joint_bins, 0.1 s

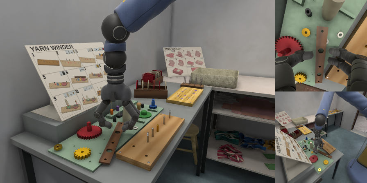R joints -33 130 7 113 -48 19 -61, 634 -554 40, -1 1 -100, -96 -27 1, 41, tips 0 -33 159, 15 30 160, -15 30 160. Torso joints 568. Base. Camera 320 -13 373, 38 -88 -29, -92 -39 0

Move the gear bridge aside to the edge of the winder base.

128 128 128 128 128 128 128 62 128 130 127 128 127 127 128 127 127 128 128 128 128
